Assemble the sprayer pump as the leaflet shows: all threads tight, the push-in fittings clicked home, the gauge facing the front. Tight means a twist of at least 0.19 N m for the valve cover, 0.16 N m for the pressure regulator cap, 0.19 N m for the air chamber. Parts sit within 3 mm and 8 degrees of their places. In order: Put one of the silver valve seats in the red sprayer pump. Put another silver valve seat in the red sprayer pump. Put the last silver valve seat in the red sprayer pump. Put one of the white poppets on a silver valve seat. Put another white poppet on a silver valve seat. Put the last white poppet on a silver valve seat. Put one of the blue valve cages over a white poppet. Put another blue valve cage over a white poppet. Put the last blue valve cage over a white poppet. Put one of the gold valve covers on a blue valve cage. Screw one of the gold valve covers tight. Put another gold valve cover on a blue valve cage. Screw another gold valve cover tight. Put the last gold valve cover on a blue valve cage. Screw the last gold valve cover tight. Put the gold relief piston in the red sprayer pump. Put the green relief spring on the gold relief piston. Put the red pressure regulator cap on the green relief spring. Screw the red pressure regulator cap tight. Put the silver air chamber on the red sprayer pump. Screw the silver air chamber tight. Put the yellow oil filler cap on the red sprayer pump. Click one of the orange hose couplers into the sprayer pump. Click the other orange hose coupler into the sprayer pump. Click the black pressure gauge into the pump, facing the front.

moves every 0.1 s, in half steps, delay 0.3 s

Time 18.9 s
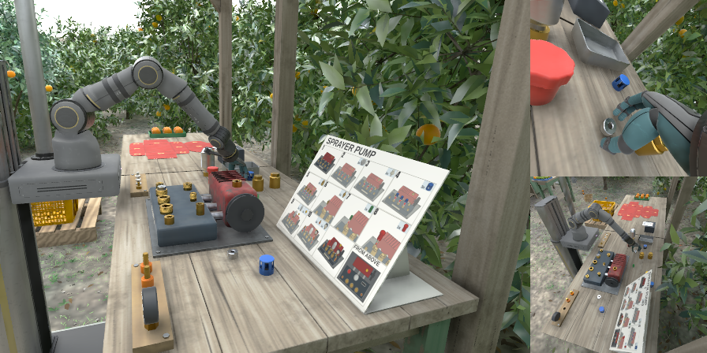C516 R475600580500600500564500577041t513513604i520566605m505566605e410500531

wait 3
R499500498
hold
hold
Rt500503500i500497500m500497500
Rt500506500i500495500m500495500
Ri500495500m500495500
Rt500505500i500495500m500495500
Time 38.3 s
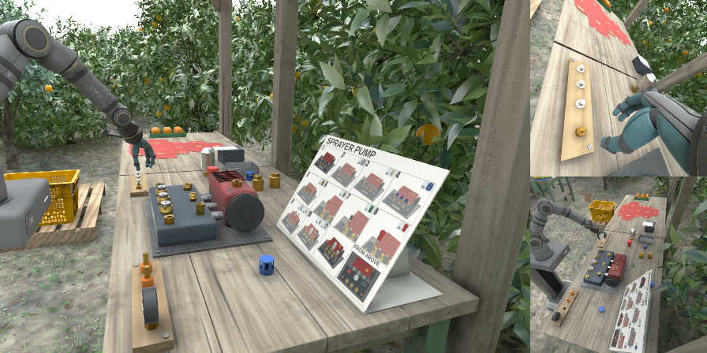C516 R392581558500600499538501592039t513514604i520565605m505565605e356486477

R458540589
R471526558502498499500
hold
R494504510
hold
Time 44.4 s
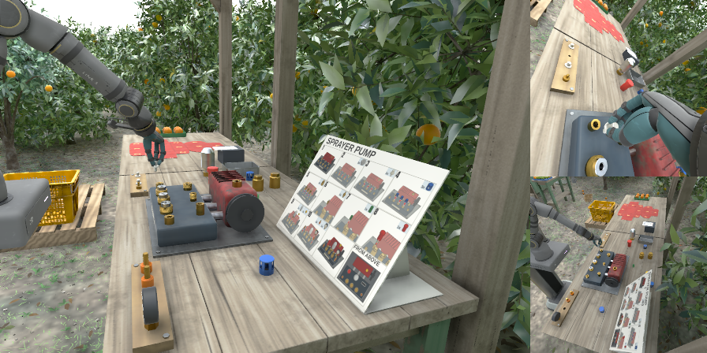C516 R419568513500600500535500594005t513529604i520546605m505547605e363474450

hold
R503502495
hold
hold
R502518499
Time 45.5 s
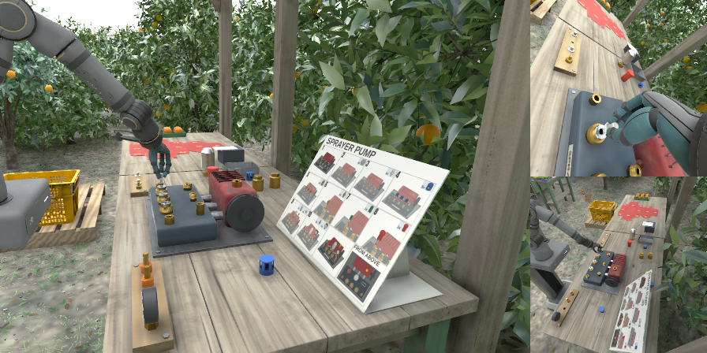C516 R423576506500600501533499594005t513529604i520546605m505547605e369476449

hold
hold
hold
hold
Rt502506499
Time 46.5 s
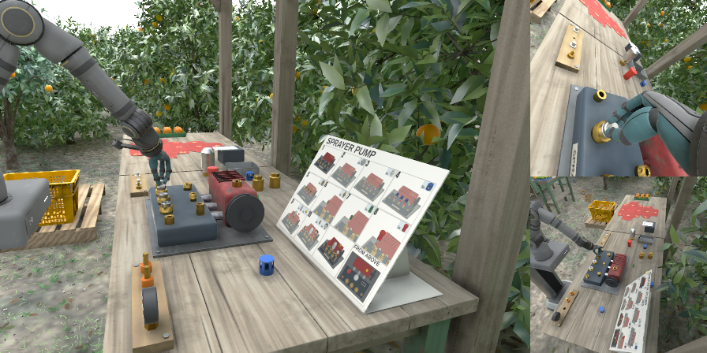C516 R423579506500600501533499594007t513528605i520547605m505547605e371478449

R501496502t500497499i500504500m500504500
R495474512t500492500i500511500m500512501
R487452527t500494500
R469440554500502500500m500507501
R454440581500504500500t500498500
R442452605500506500500
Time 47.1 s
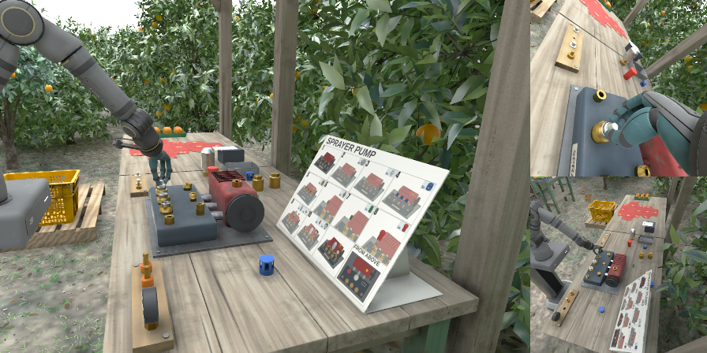C516 R423577507500600501533499594019t513523604i520554605m505555605e369477449

R437466617500508500500
R433482625500508500500
R431494625
R431508625500506500500
R431518625
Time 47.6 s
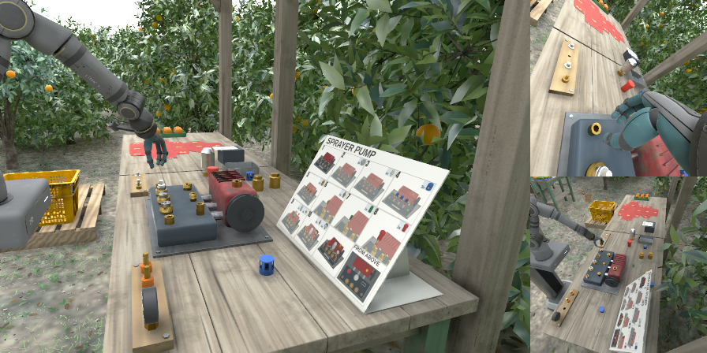C516 R412567527500600500537500593027t513520604i520559605m505559605e361475456

R433528623500500500500
R433536623
R434542620502496499500e465560589
R435548618502494499500
R435552616502492499500
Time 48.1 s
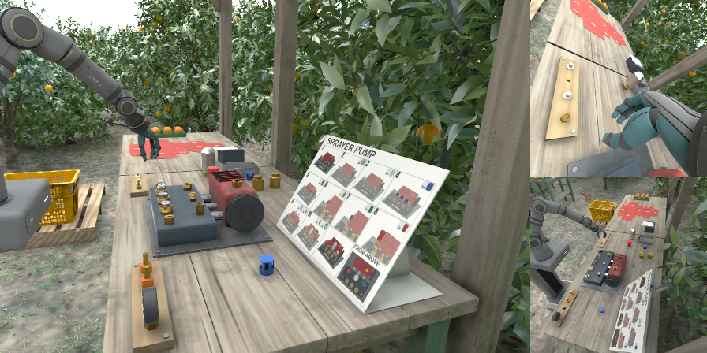C516 R400570550500600499539501592027t513520604i520559605m505559605e355482472

R437556615500492500500
R438558613
R440558610502496499500
R445554599
R455548583502498499500
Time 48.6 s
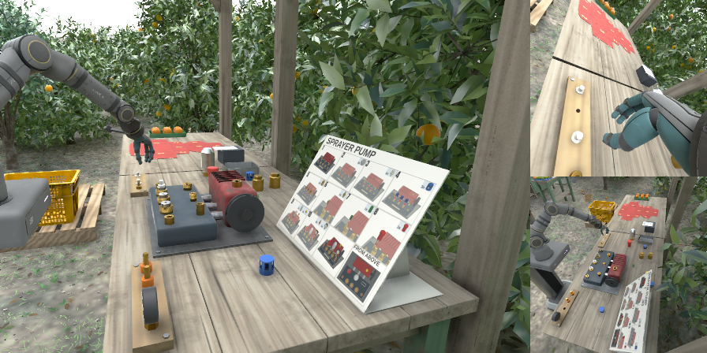C516 R387580574500600499535501594027t513520604i520559605m505559605e349498489

R469534554
hold
hold
hold
hold
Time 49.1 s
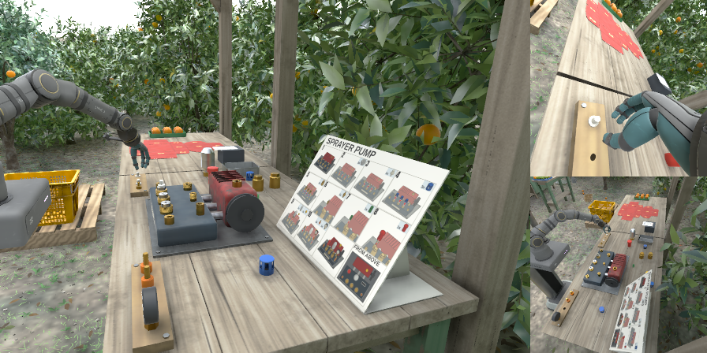C516 R377590591500600499533501594027t513520604i520559605m505559605e345516497

hold
R494514502502500501500
R487528506
R483536507
R483532505
R490520503
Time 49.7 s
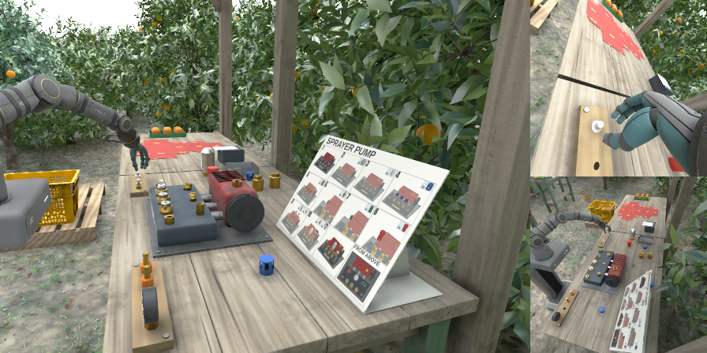C516 R376592592500600500533500594027t513520604i520559605m505559605e345517498

hold
hold
R499500498
hold
hold
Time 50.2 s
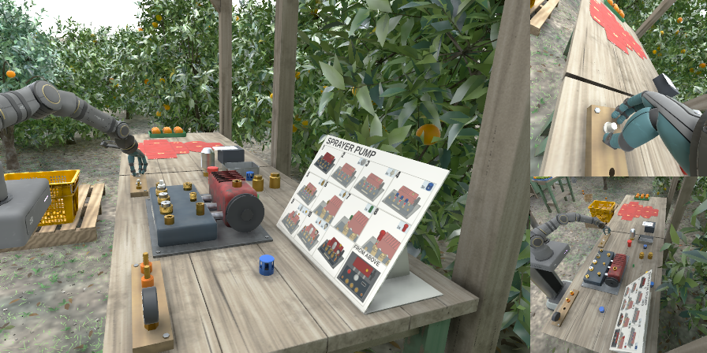C516 R374597593500600500533500594027t513520604i520559605m505559605e345520498

Rt500503500i500497500m500497500
Rt500505500i500495500m500495500
Rt500505500i500495500m500495500
Rt500505500i500495500m500495500
Rt500504500i500494500m500495500
Rt500504500i500494500m500494500
Rt500504500i500494500m500494500
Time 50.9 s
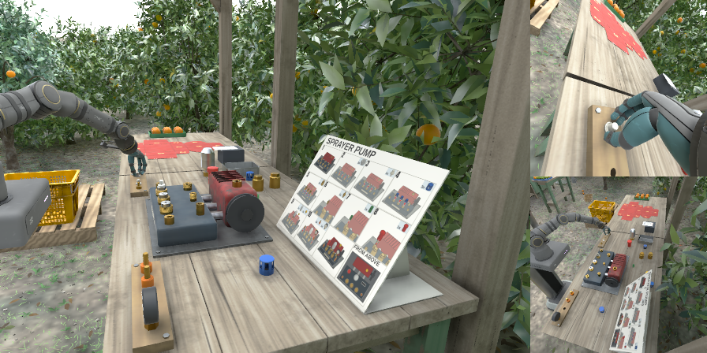C516 R374597593500600500533500594018t513524604i520555605m505555605e344520498

Rt500504500i500494500m500494500
Rt500499500i500494500m500499499
Rt500501500m500497499
Rt500506498i499498498m500496497
Rt500509498m500496499
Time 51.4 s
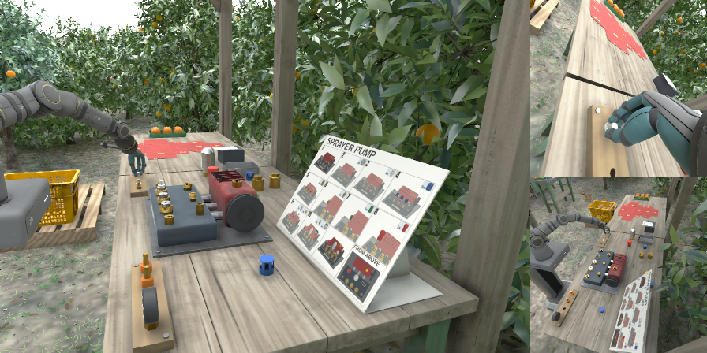C516 R374597593500600501533500594008t513527605i520546606m505549607e344520498

R501494498t500507498i499500499m500497499
R501468498
R503438495m500496498
R517410472500498500500i499496499
R532400443
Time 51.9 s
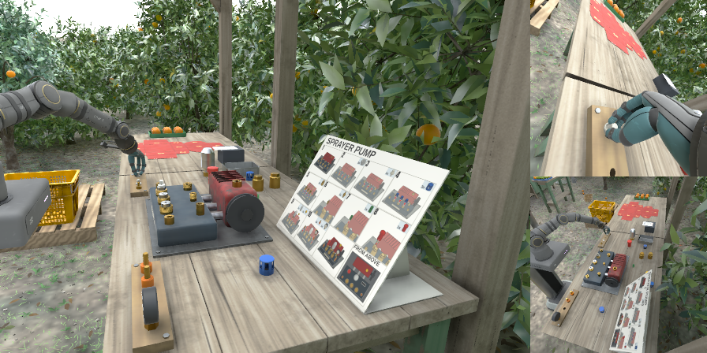C516 R374596593500600500533500594006t513529604i520546605m506548606e344520498

R546404412500496500500
R553416394500494500500e518378433
R558428382498494501500t501506499e528388422
R561436375498494501500t501507498e533400416
R564442372
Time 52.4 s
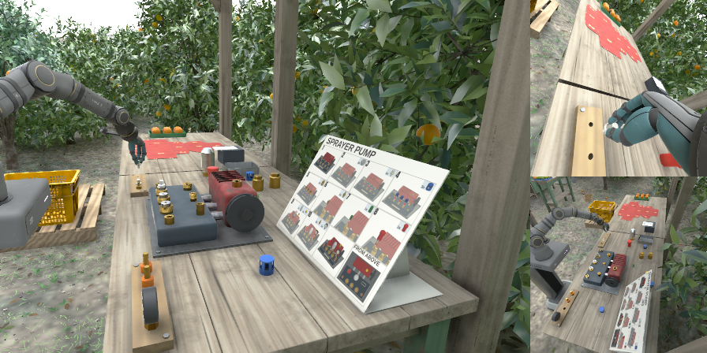C516 R379580585500600501532499595006t513528604i520546605m506548605e346500490

R567448369498496501500
R569456368
R569462368498496501500
R571468368
R571472368
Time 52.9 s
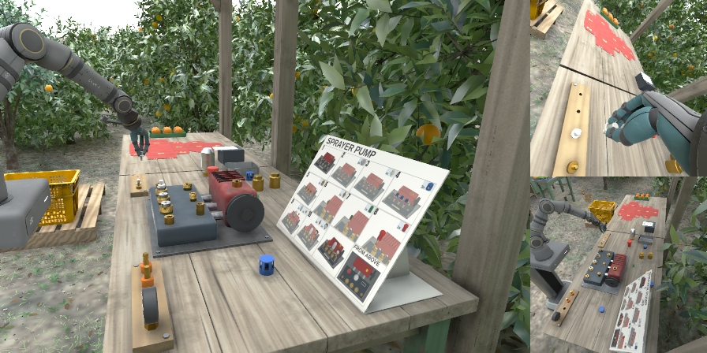C516 R391568560500600501529499596005t513529604i520546606m506548605e353482472

R572478365
R572484365500502500500
R572492365500504500500
R572498365
R572506365498504501500t501505499i500497499m499498500
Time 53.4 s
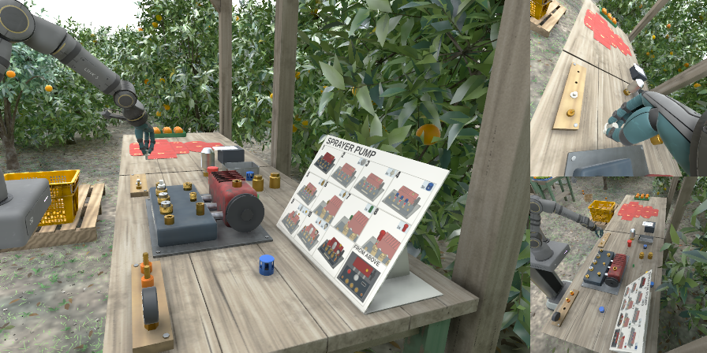C516 R405562534500600500528500596005t513529604i520546606m506548605e357474456

R573512367498504501500
R573520369498506501500
R570528372m500498499e527506486
R560540390500504500500
R548546412500504500500
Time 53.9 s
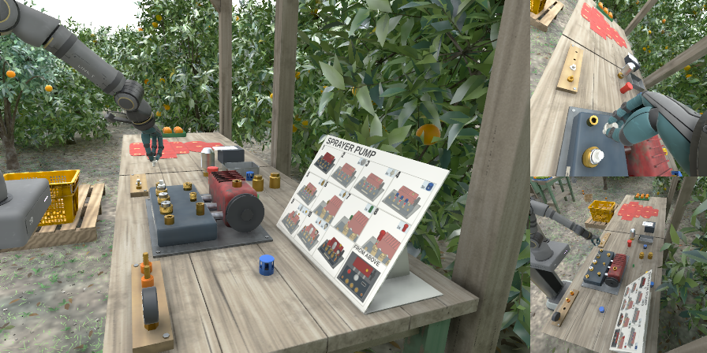C516 R419562508500600500530500595005t513529605i520546606m505548606e359472447

R532538443
hold
hold
hold
hold
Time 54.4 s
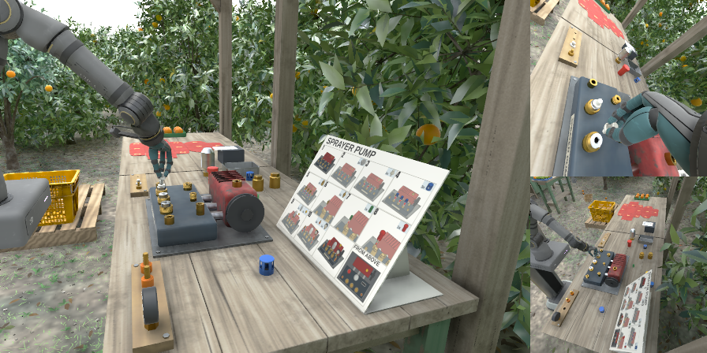C516 R429570489500600500533500594005t513529605i520546606m505548606e365474446

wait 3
R500500500
hold
hold
R501508502
R501518502502500499500
R501524502
R500528500
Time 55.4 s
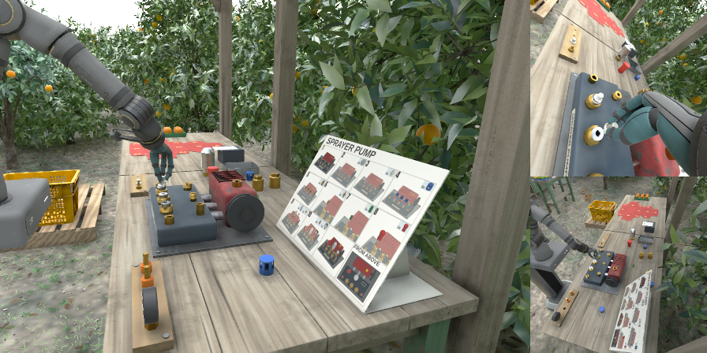C516 R430570489500600500533500594005t513529605i520546606m505548606e366474446

R500528500
R501528498
R502526499
R500524500
R500518500
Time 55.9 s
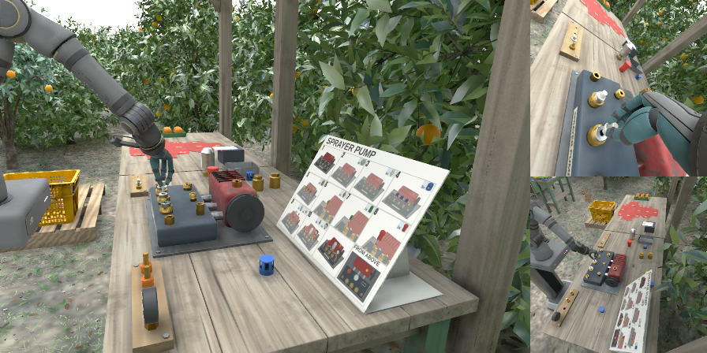C516 R429575489500600501533499594005t513529605i520546606m505548606e369476447

hold
hold
Rt501507498
Ri499497498
Rt501508497
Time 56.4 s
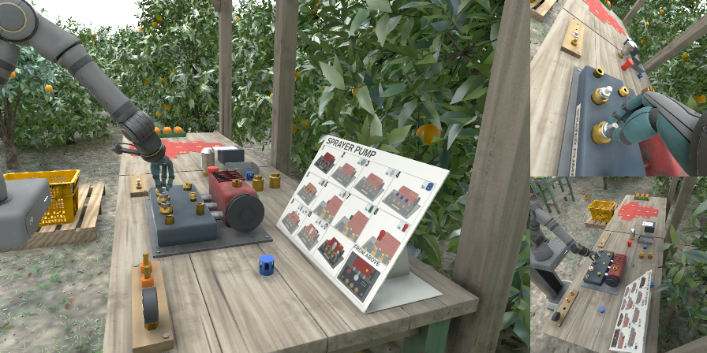C516 R430579489500600501533499594005t513528605i520545605m505547605e371477448

Rt501506498i499498499m500499500
R500502500500500500500t500502499i500499500
R500500500t500499500i500500501m500501500
Rt500499500i500501500m500502500
Rt500498500i500502500m500503500
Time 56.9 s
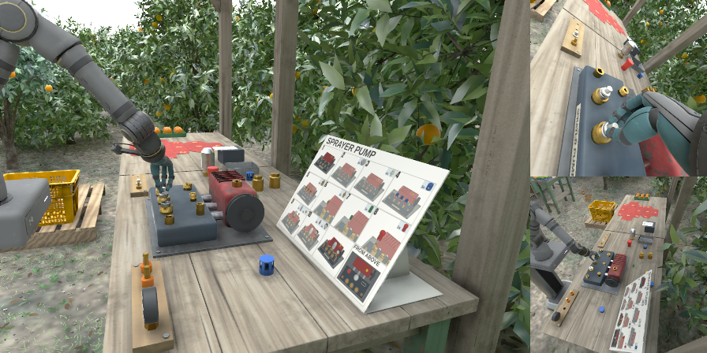C516 R429579489500600501533499594005t513528604i520546605m505547605e371477448

Rt500498500i500503500m500504500
R501496502t500494500i500508500m500507501
R495476512t500492500i500512500m500512501
R488454530t500494500m500509501
R472444562500502500500t500497500m500505500
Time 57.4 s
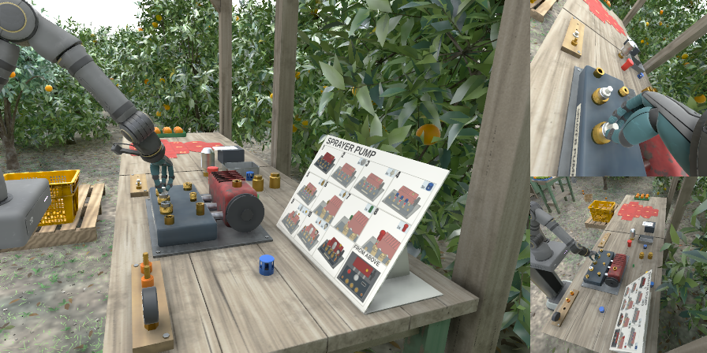C516 R429579489500600501533499594011t513526605i520548605m505550604e371477448

R457448591500504500500
R444462613500506500500
R439476625500508500500
R436492628500508500500
R432506629500506500500
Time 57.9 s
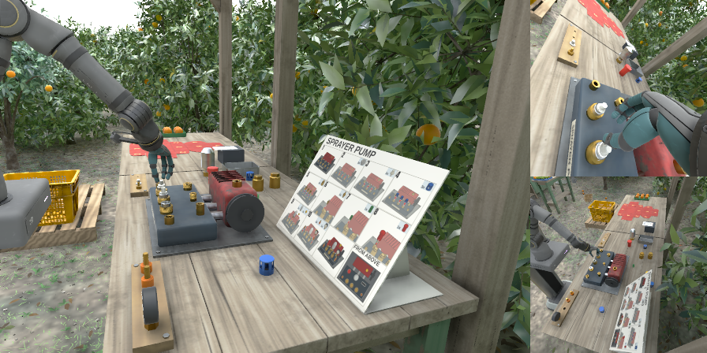C516 R425571500500600501534499594027t513519605i520559605m505559605e363474449

R430518628
R429528626
R430536621500498500500
R430542619500494500500
R429548617500492500500e486544583
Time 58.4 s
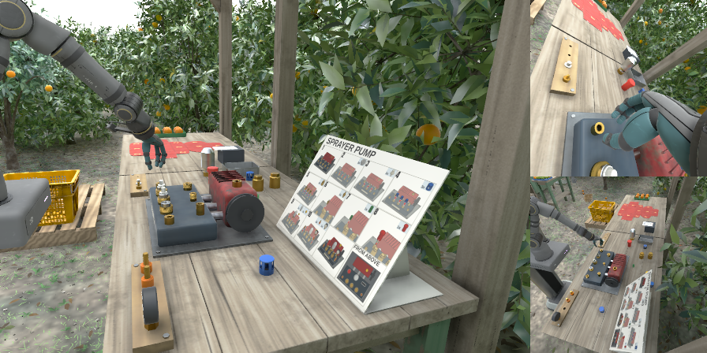C516 R412571525500600500538500593027t513519605i520559605m505559605e360476458

R429552616502490499500e480552585
R430558613e472558587
R431560609e465564584
R438556598e463564575
R448550581
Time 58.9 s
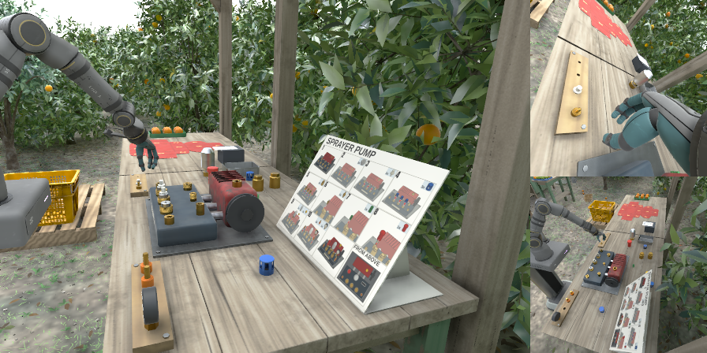C516 R398580549500600499534501594027t513519605i520559605m505559605e357485475

R465534553
hold
hold
hold
hold
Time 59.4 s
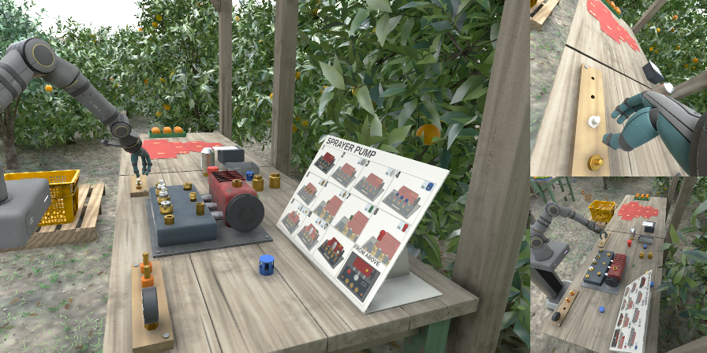C516 R387590566500600500533500594027t513519605i520559605m505559605e351495486

hold
hold
hold
R501498498
hold
R503498497
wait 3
R492514500
R484528502
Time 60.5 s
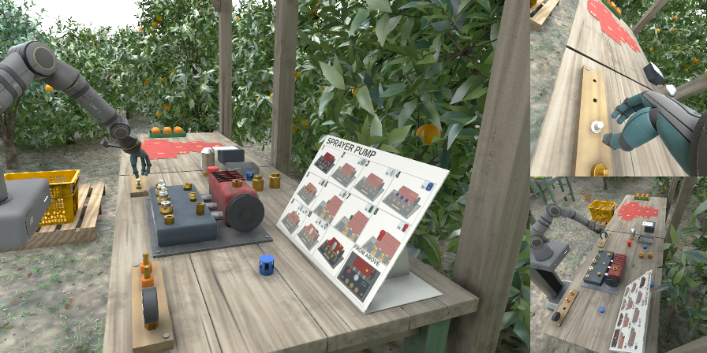C516 R387591566500600500533500594027t513519605i520559605m505559605e351495486

R480536503
R485532504
R490522503
hold
hold
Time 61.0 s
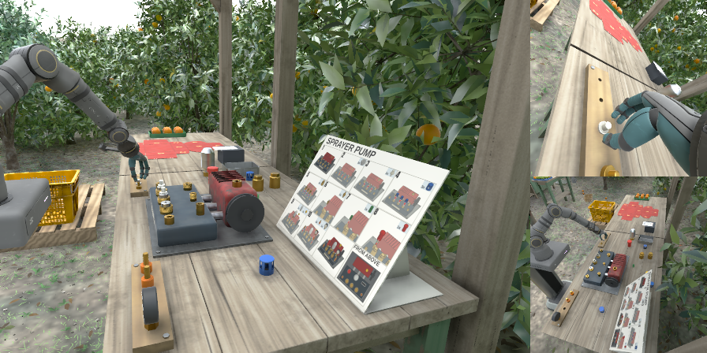C516 R384595567500600500533500594027t513519605i520559605m505559605e352497488

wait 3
Rt500504500i500497500m500497500
Rt500506500i500495500m500495500
hold
Rt500505500i500495500m500495500
Rt500505500i500495500m500495500
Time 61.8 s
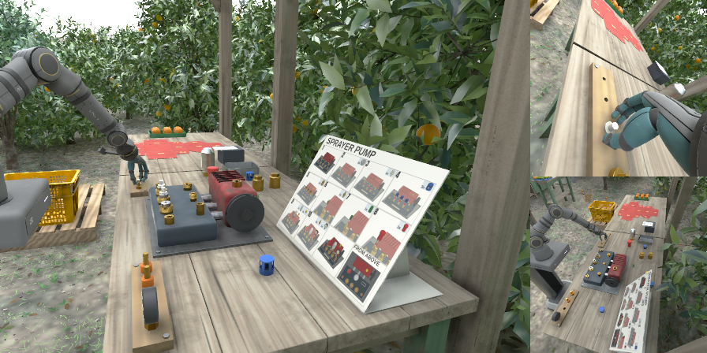C516 R383597567500600500533500594025t513521605i520558605m505558605e352498488

Ri500495500m500495500
Rt500505500i500495500m500495500
Rt500505500i500495500m500495500
Rt500500499i500495500m500500499
Rt500500499i500494500m500500499
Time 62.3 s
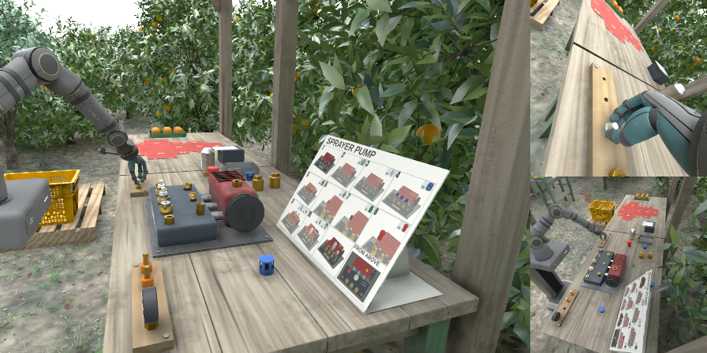C516 R383597567500600500533500594010t513528605i520550605m505551606e352498488

Rt500504499i499497500m500497499
Rt500509498i499498499m500495499
R501494498i499500499m500496499
R501468498t501508498m500496498
R504438491i499498499m500495498
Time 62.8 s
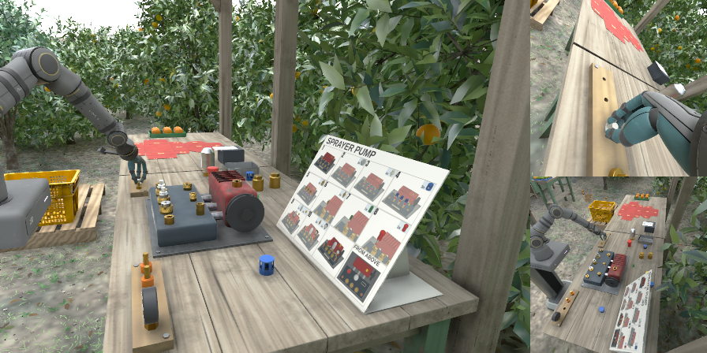C516 R383597567500600500533500594007t513528605i520545606m505550605e352498488

R518420460i499496498
R533418424499500502500
R547426393499498502500t501507498
R553434377
R557442370500496500500
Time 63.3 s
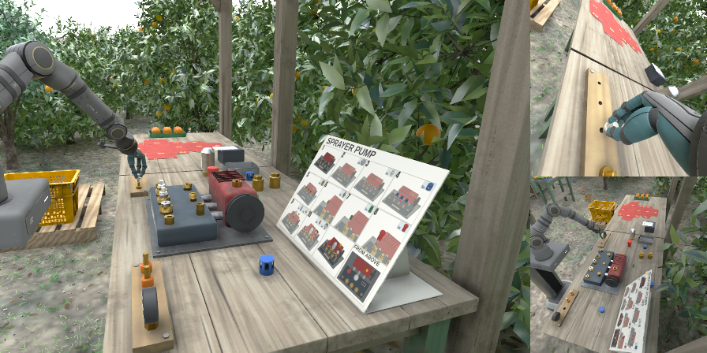C516 R384588564500600500533500594005t513530604i520547606m505548605e351490483

R558448367e524442400
R560452365
R562454364498500501500
R564458364498504501500
R566460363498508501500
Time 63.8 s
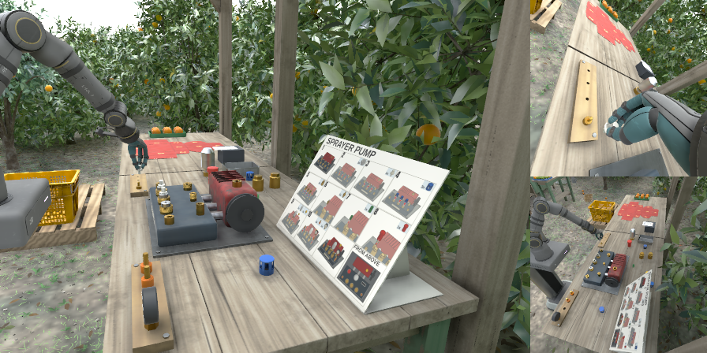C516 R396575538500600500532500595005t513530605i520547605m505548605e357477463

R568464365498512501500
R570468366500516500500
R572472365501520502500
R575476367501524502500
R580482370498526501500
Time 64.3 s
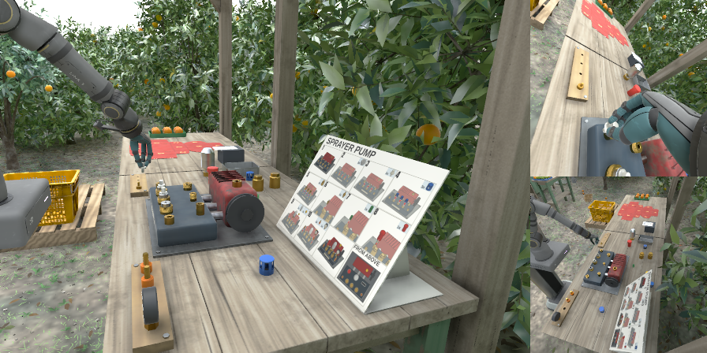C516 R408567514500600500536500593005t513530605i520547605m505548605e355471448

R582490371498528501500
R587502374498528501500
R587514380500528500500
R576532400500526500500
R561544423500522500500
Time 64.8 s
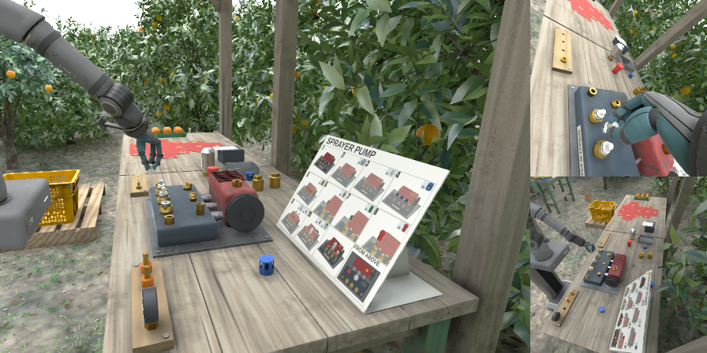C516 R423563488499600500551500586005t513530605i520547605m505548605e355470442

R538538452
R520524476
hold
hold
hold
